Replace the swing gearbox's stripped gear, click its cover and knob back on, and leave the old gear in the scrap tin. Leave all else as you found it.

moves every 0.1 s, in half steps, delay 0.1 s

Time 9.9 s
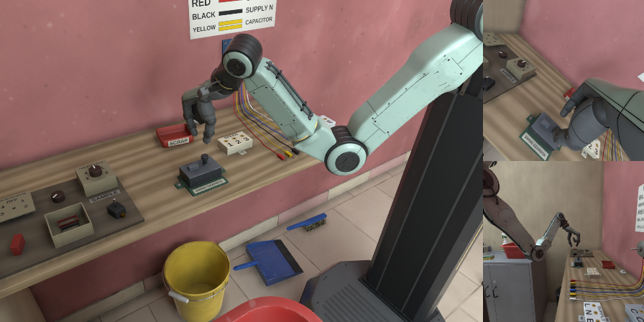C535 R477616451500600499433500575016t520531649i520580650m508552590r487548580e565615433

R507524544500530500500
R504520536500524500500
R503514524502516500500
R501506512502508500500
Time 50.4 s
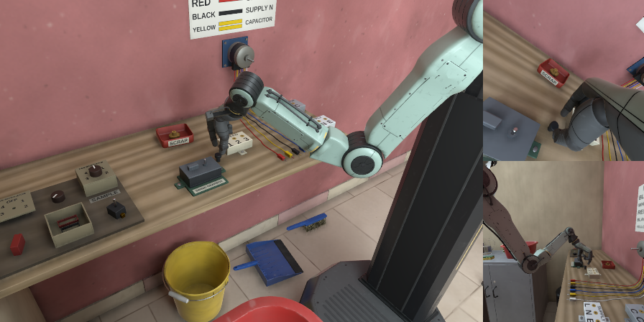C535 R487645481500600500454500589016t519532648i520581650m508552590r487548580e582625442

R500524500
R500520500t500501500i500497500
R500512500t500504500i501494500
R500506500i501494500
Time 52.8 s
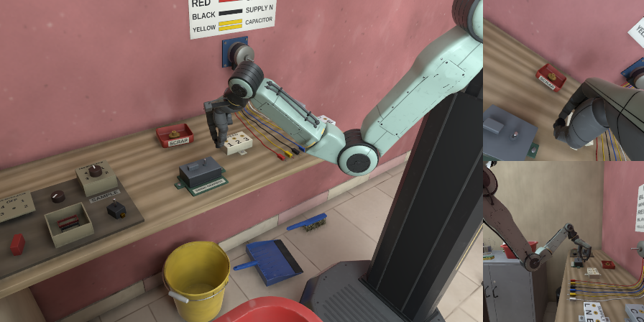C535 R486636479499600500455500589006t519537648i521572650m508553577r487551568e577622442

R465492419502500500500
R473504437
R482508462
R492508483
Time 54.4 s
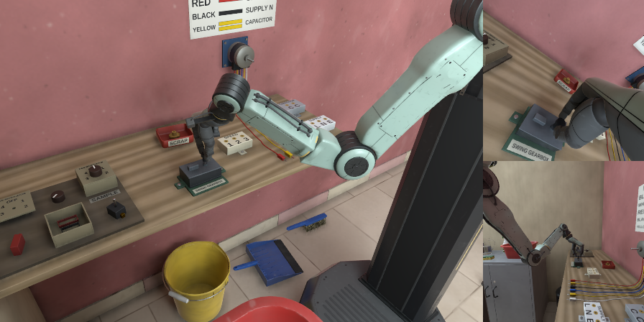C535 R478637461500600502454498589006t519537648i521572650m508554576r487552567e572620435

R500508500t505531488i506471487m500500501r500499501
R500516500t505537484i507465483
R500520500t505537484i507464482m500501500
R500518500m500500499r500500499
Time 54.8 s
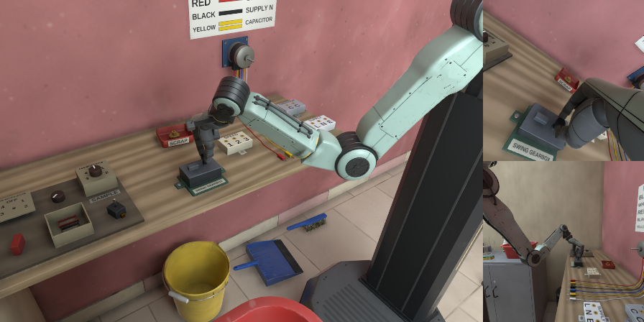C535 R478639461500600502454498589005t519538648i521571650m508554577r487551568e573620435

R502524500
R500530500
R500532500
hold
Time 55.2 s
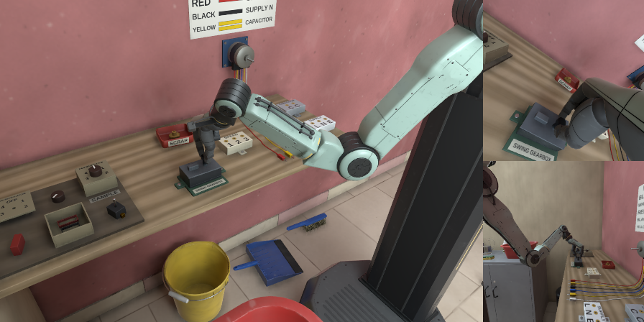C535 R478639461499600502454497589005t519539648i522571650m508554576r487551567e573621435

hold
R500520500
R500510500
R498502500
R500496500
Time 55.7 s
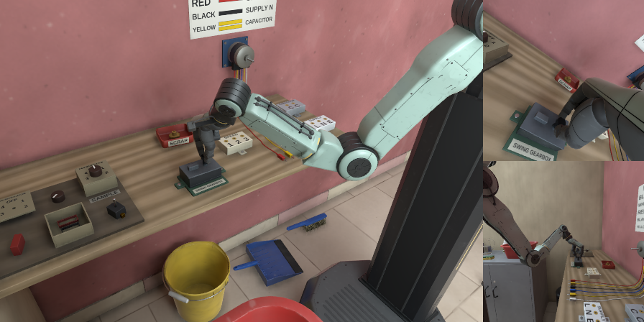C535 R478639461500600502454498589005t519539648i522571650m508554576r487551567e573621435

R500494500500500500500
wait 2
R500498500t502519494i503480493
R500500500t500499500i500499500
Ri500501500
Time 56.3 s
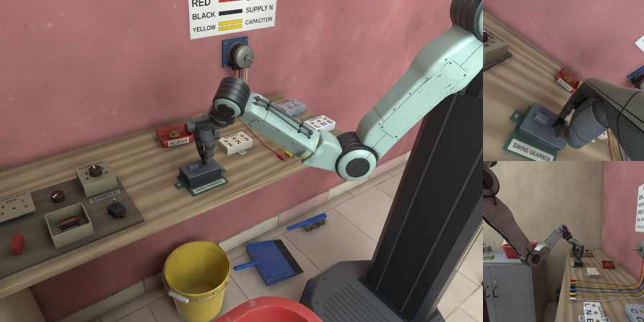C535 R478639461500600502454498589006t519538648i522572650m508554576r487551567e573621435

hold
Rt500500499i500500499
R500498500i500501500
R500480500t500496500i499505500m500500501r500500501
R502460498t501492501i498510500m500500502r500498506
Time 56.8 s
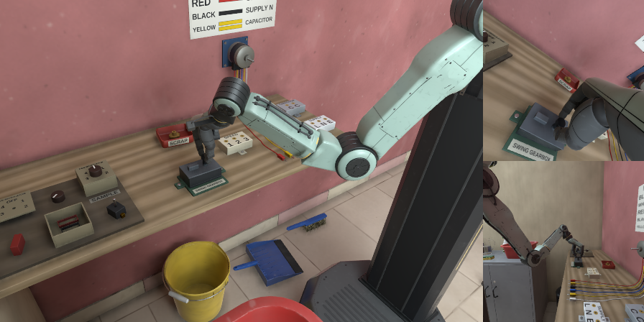C535 R478639461500600502454498589009t518536648i522574650m508554576r487551567e573620435

R505438491t501490501i498511500m500499508
R508426485t501489501i499511500m500499506r500499506
R510436481t500490500i499510500m499500507r500499507
R510456481t500490500i500510500m499500507
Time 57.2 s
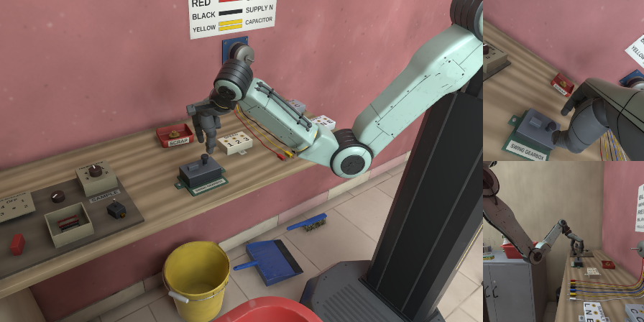C535 R479626459500600502454498589024t519526649i520586650m508553582r487549573e568618434

R505478487t500494500r500499504
R502494496
Rr500500501
hold
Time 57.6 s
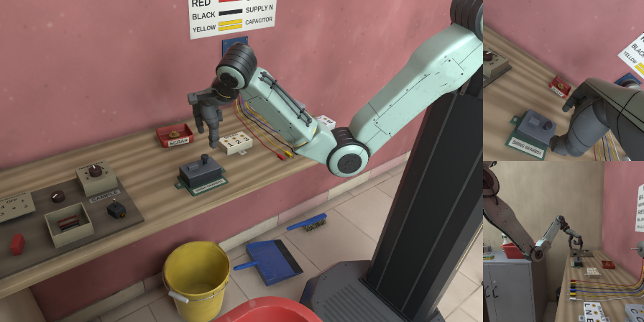C535 R481620456500600502454498589038t519517649i520595650m507553589r487548579e566616433

hold
hold
hold
hold
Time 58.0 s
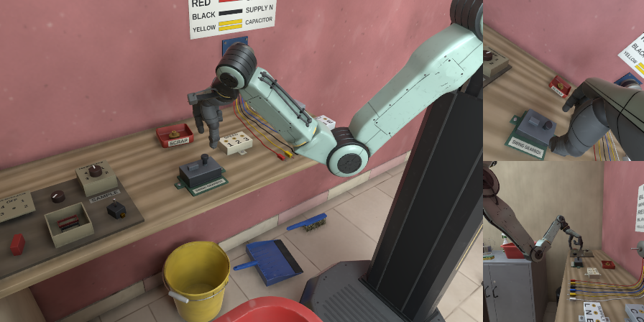C535 R481620456500600502454498589039t519517649i520596650m507553589r487548580e566616433

hold
hold
hold
hold
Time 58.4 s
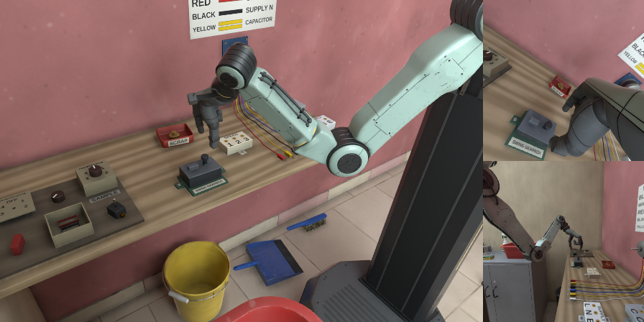C535 R481620457500600502454498589039t519517649i520596650m507553589r487548580e566616433

done
